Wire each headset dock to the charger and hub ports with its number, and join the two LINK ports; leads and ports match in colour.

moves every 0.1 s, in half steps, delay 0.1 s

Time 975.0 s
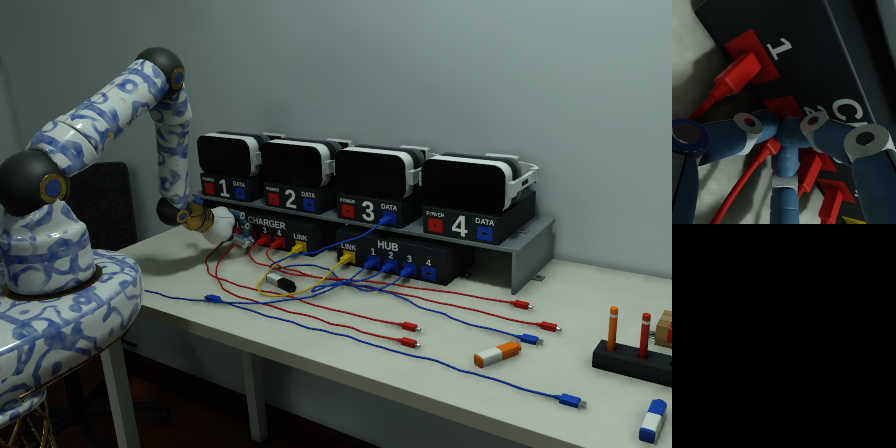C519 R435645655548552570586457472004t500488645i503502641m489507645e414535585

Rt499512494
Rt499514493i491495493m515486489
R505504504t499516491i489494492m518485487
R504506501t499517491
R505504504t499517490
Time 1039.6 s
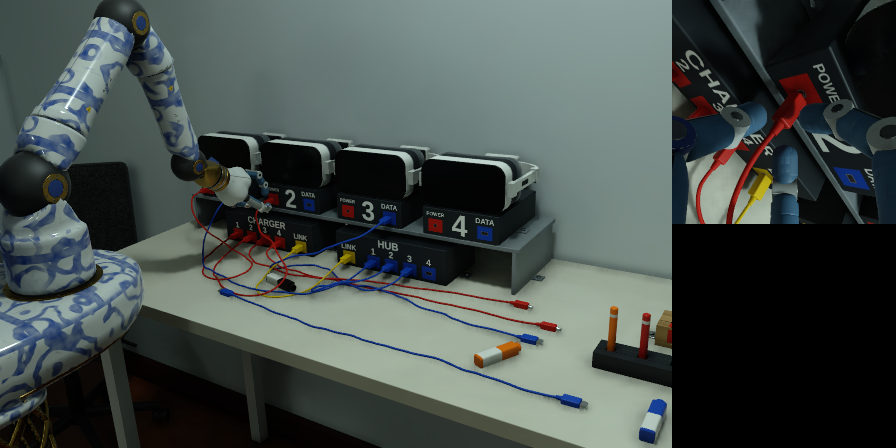C519 R447620646548556567587458473027t500478646i518510646m481511647e403510572

hold
hold
R502504501t500503500i498499500m502498500
R506508502t500505500i496498500m504497500
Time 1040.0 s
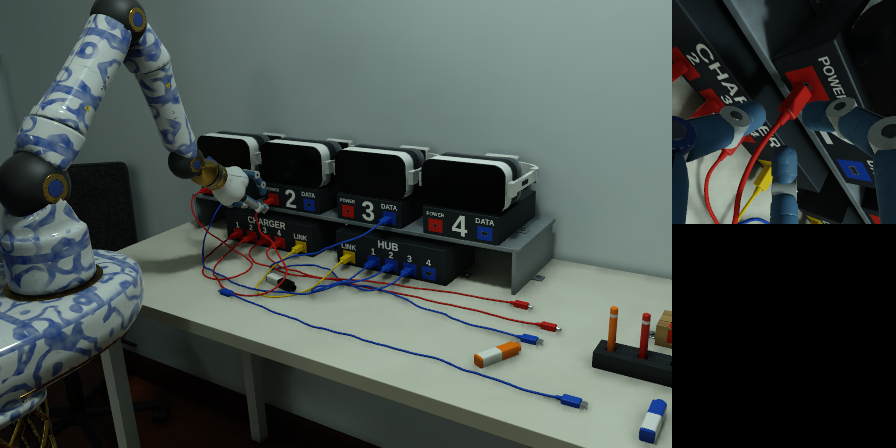C519 R447620645548558566587459473028t500478647i519511646m481511647e404510571

Rt500505500m505497500
Rt500505500i496498500m505497500
Rt500505500i496498500m505497500
Rt500505500i496498500m505497500
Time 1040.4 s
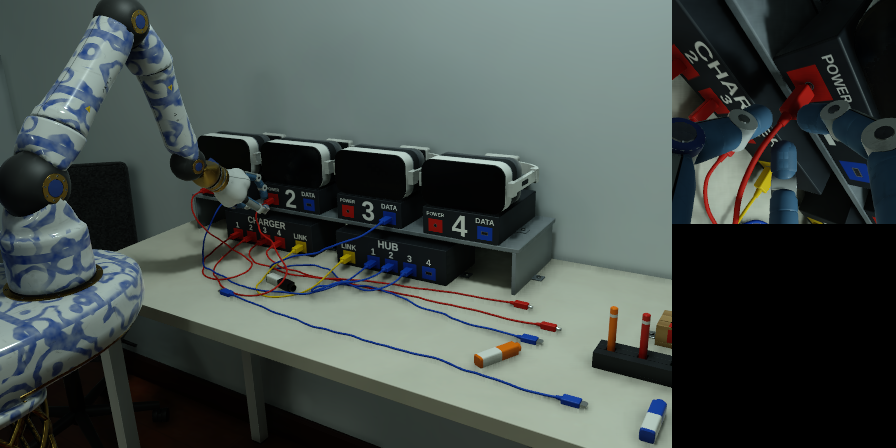C519 R448621645548558566587459473017t500484647i515509646m486508647e404511572

Rt500505500i496498500m505497500
Rt500505500i496498500m505497500
Rt500505500i496498500m505497500
Rt500505500i496497500m505497500
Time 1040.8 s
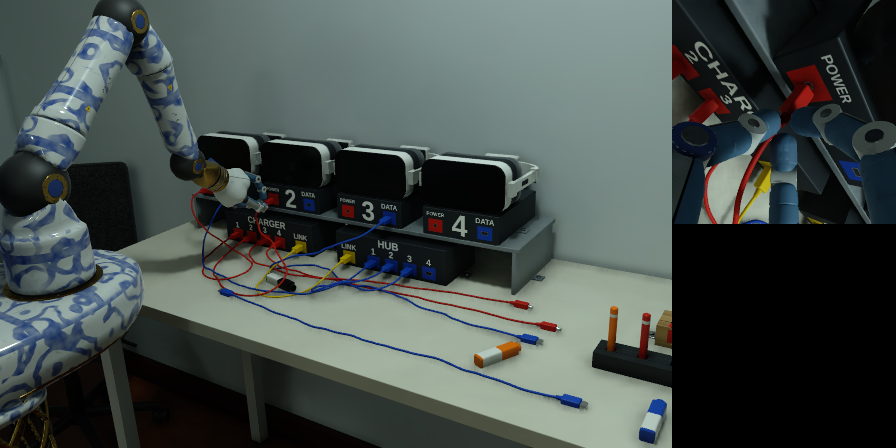C519 R448621645548558566587459473006t500490647i511506647m491505647e404511572

Rt500506500i496497500m506497499
Rt500507499i496497500m507496499
Rt500508499i495497500
Rt500503498i495497499m503498498
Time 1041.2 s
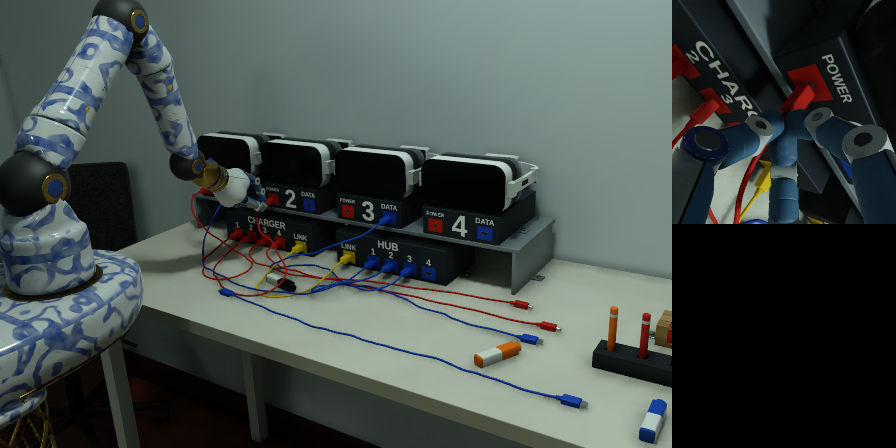C519 R447621645548558566587459473000t500492649i508504647m493504649e404511572

Ri494496499
Rt500507497i495497497m508495496
Rt500512495i490495494m514492493
Rt500516492i486492490m519490489
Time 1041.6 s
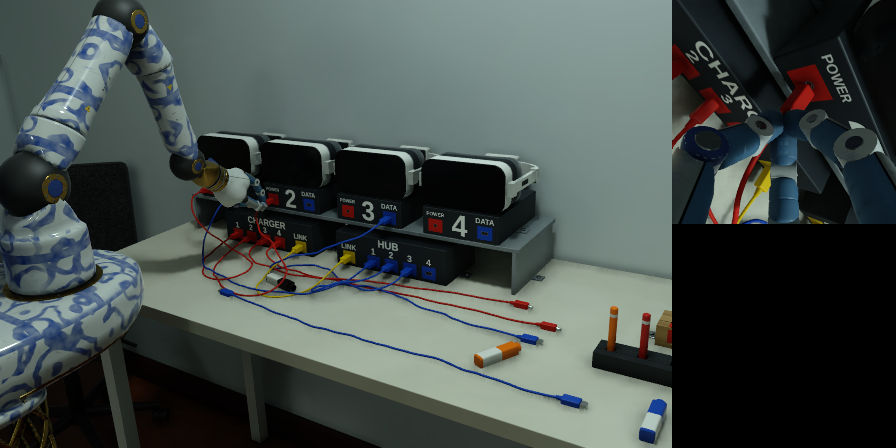C519 R447621645548558566587459473000t500492649i506503648m493504649e404511572

Rt500517491i484491489m520489487
Rt500514492i487492491m517490489
R504498508t500511495i491495495m512493493
R506496513
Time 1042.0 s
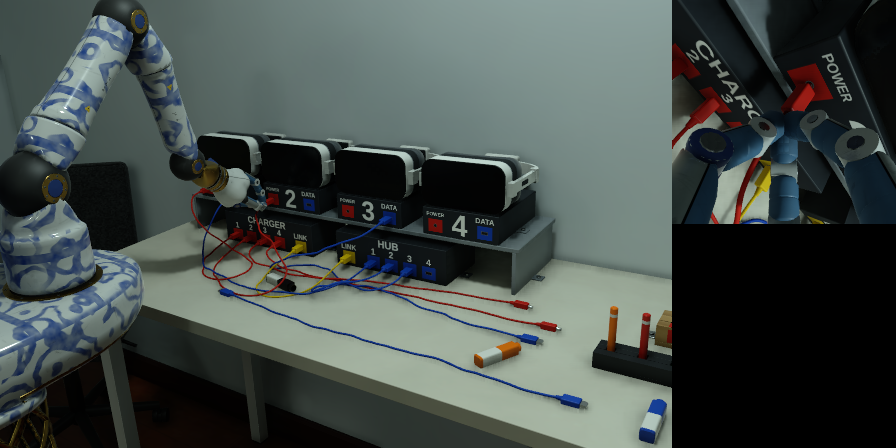C519 R448621645548558566587459473000t500494648i506503648m494503649e404511572

R508494513
R508492513503498499500
R510492516
R511494516
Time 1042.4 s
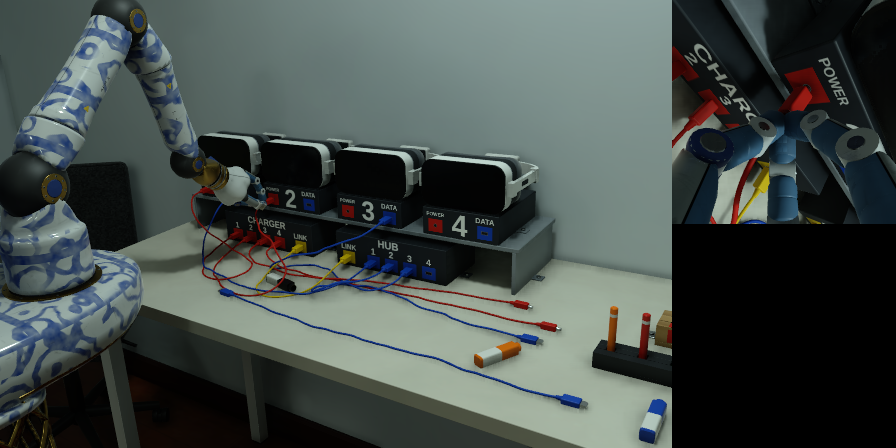C519 R448620646547558567588459474000t500493649i506504648m493502649e404510571

R513496519
R515498520
R513500519
R515498520
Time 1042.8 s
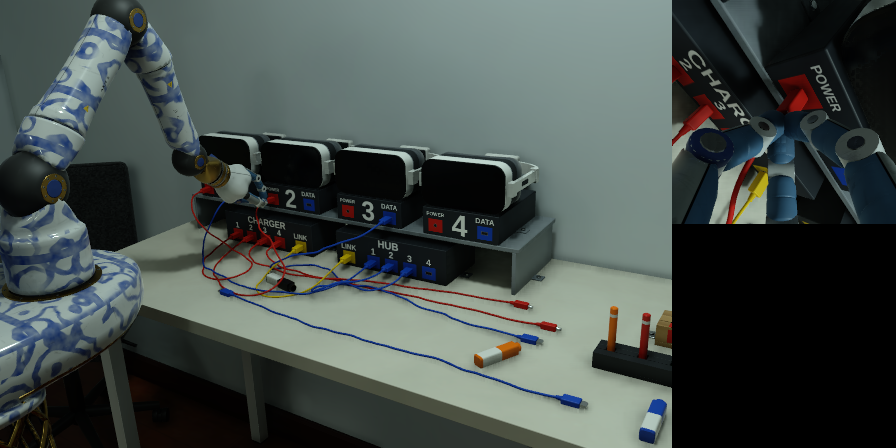C519 R448619647547558567588459474000t500493649i506504648m493502649e404510571

R516498522
R518498523
R516498522
hold
